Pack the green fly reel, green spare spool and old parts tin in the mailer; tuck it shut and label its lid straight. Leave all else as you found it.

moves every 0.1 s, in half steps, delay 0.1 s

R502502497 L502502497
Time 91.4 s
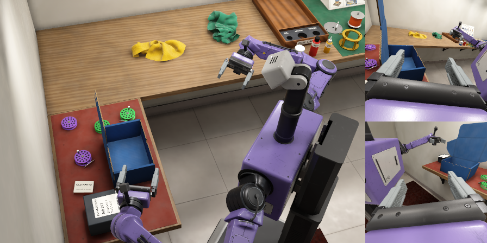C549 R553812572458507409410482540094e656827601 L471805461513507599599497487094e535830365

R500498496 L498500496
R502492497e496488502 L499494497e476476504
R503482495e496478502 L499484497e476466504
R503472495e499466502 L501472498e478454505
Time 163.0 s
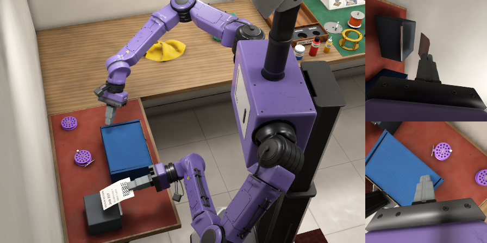C549 R437823524481589458409500541000e509745597 L460822454405517472484401495000e533794385

L501498510502502497500
L497490527505506492500
L494480555512512484500
L491472579517518477500e455504557
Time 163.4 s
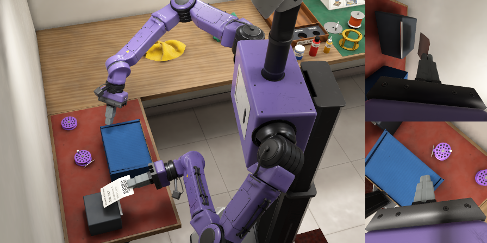C549 R437823524481589458409500541000e509745597 L460820457406521474480402494000e532793386

L491466598520520472500e450504568
L491462605521522471500e446504579
L495466610519518474500e443504594
L499474610512514481500
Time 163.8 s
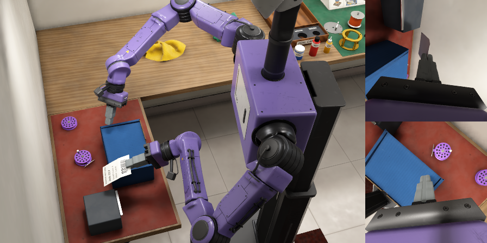C549 R437823524481589458409500541000e509745597 L458814474408539489463408486000e527793392

L508488611500502496500
L516502609490490508500
L524514609483482520500
L527520607481478523500
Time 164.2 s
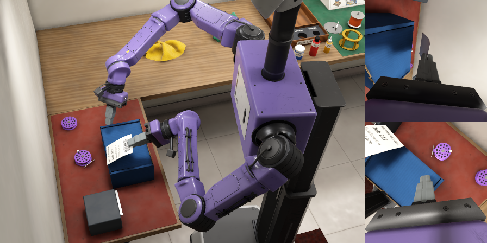C549 R437823524481589458409500541000e509745597 L459813495410541488461409486000e519794410

L526530590482482522500
L525540565487486518500
L517552534493492512500e532516596
L511560512
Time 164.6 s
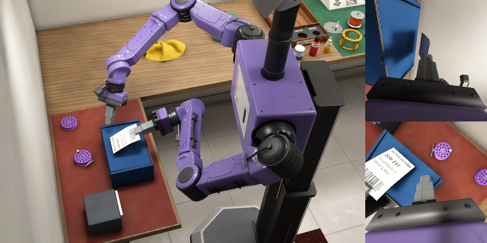C549 R437823525481589457409500541000e509745597 L463819511407527474474404492000e517793435

L506560499
L505552496
L505538496
L505526496
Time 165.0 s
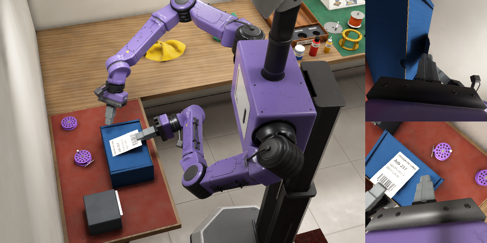C549 R437823524481589458409500541000e509745597 L463829512407525473476403493000e521797440

hold
hold
hold
hold
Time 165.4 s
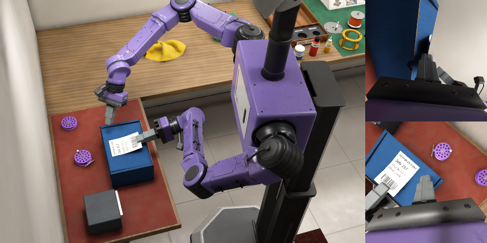C549 R437823524481589458409500541000e509745597 L463831512407526474475403493000e522798441

hold
hold
L504496498
hold
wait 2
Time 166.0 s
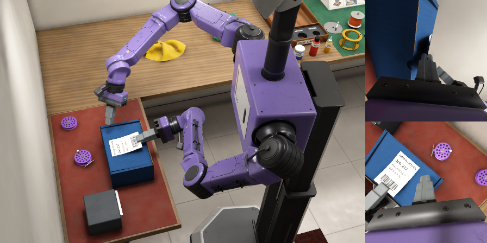C549 R437823524481589458409500541000e509745597 L463831512407526474475403493000e522798441

R508504484
R513508468
R521516444
R526524424
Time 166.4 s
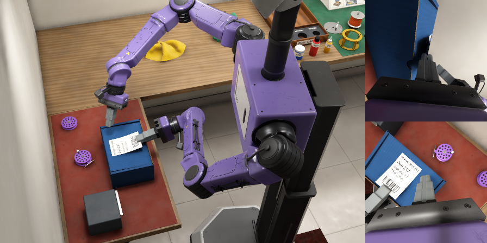C549 R438824521481589457409500541000e508745596 L463831512407526474475403493000e522798441

R528530414499500502500
R527532415
R523534434
R518534452
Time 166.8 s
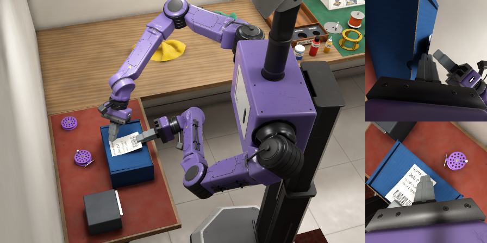C549 R441829507481588457409500541000e503746589 L463831512407526474475403493000e522798441

R511532474
R508524486
R506516494
R507512497
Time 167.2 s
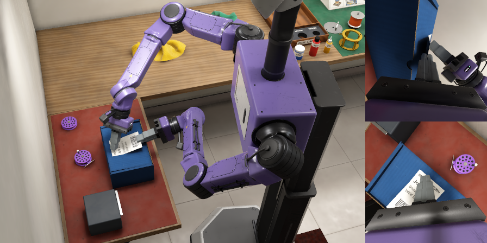C549 R443833503480588457409500541000e500749585 L463831512407526474475403493000e522798441

L505498496500500500500
hold
hold
R505510496 L505500496500500500514
hold
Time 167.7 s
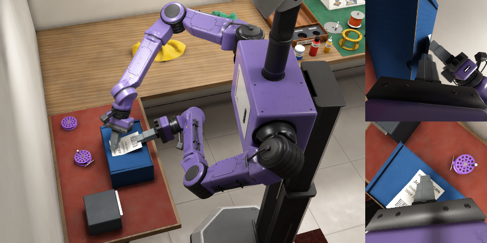C549 R443834503480588457409499541000e501749585 L463831512407526474475403493000e522798441

hold
hold
L502498497
L507498497
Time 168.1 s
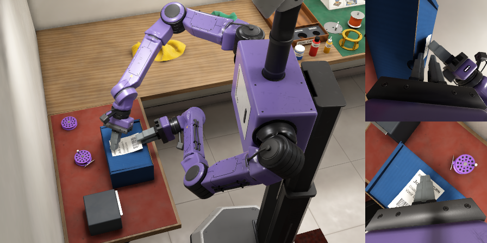C549 R443834503480588457409499541000e500749585 L464831512407526474475403493014e522798441

L514496500
L529492499
L542486498
R511502497 L551478490
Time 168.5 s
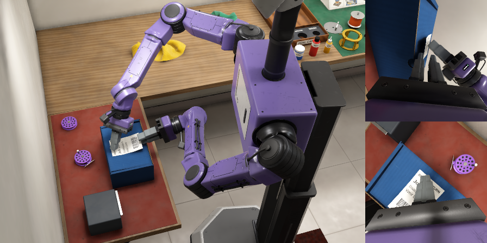C549 R443834503480588457409499541000e500749585 L466831512407526474475403493014e522798441

R519496500 L556472483e504500512
R539494506 L550472480e509506508
R555494511 L542478482e514512511
R553504510 L527486486e513508517
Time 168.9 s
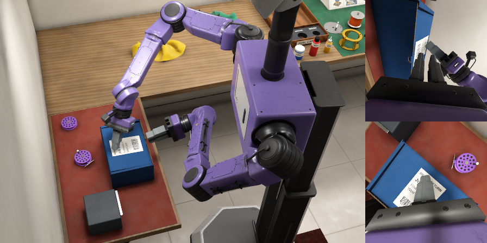C549 R445833504480588457409500541000e501748586 L474827510407526474475404493014e522798438

R538512507
R521516501
hold
R513502499
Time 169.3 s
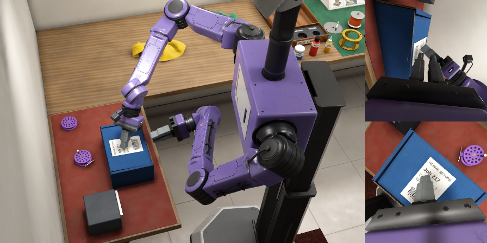C549 R452834506480588457409499541000e504748590 L477825509407526474475403493014e523800437

R522496502
R541494507
R555494511
R550506510
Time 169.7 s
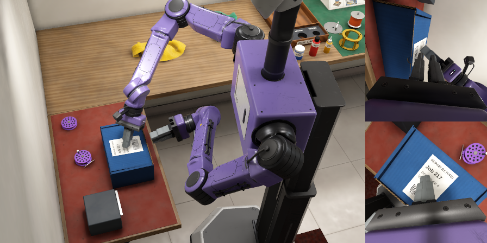C549 R454833506480588457409499541000e505747592 L477825509407526474475403493014e523800437

R537516504
R520516498
R511512497
hold
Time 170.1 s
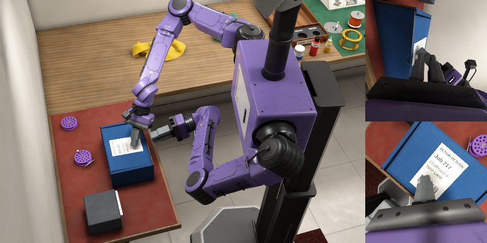C549 R461834508480588457409499541000e508747595 L477825509407526474475403493014e523800437

hold
hold
R507496500 L508494486
R507480504 L510488473e508508503
R504454517 L513478454e522524481
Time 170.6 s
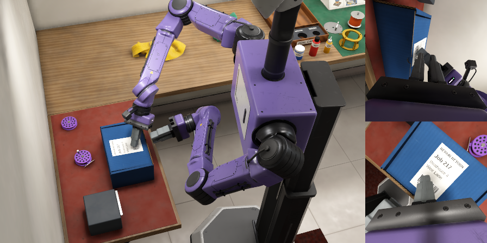C549 R461834508480588457409499541000e508747595 L477825509407526474475403493014e523800436

R503436533 L518472438e538536465
R501428555 L522466424e549540455
R500430571501500498540 L523464418499500502540e542530451
R499434584501500498540 L524468413499498502540e527516449
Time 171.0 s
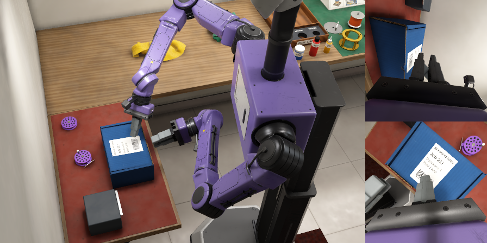C549 R461824514480588457409499541000e514743601 L479820500407527474474404493014e530807426

R498440591500500500540 L522472412499498502540e513502449
R497448592500500500540 L521478414499498502540e507496450
R498456586500500500540 L519480417e505492454
R500466568501500498527 L516486432
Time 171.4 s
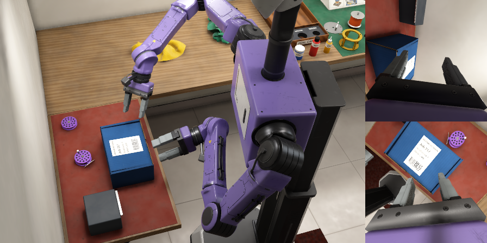C549 R460813531480588457409499541067e527742611 L482815485407527474474404493093e536809411

R501476548 L512490451
R501488524 L508496472
hold
hold
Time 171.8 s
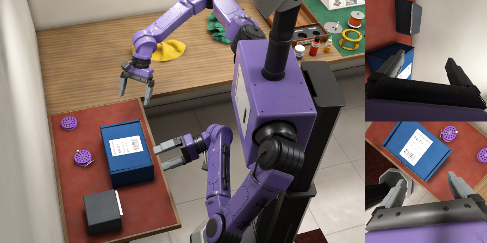C549 R460808541480588457409500541094e535743615 L484812475407526473475403493094e538807402

hold
hold
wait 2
L502504497
L503506495
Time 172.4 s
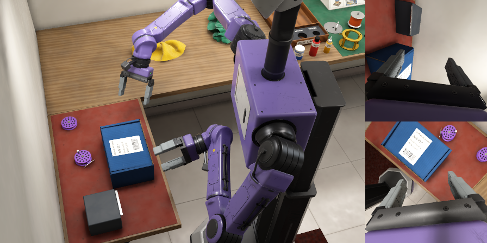C549 R459808542480588457409500541094e535743615 L484812475407526473475403493094e538807402

hold
hold
hold
hold
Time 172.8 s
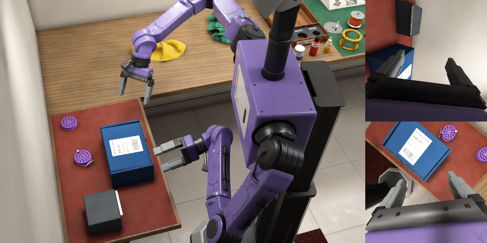C549 R459808542480588457409500541094e535743615 L484813475407526473475403493094e538807402

hold
hold
hold
hold
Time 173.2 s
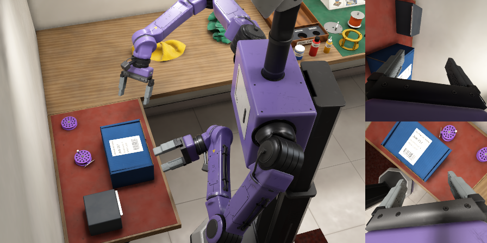C549 R459808542480588457409500541094e535743615 L484813475407526473475403493094e538807402

hold
hold
hold
hold
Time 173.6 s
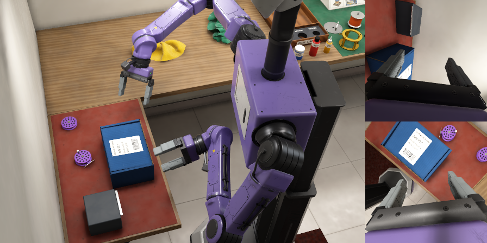C549 R459808542480588457409500541094e535743615 L484813475407526473475403493094e538807402

done
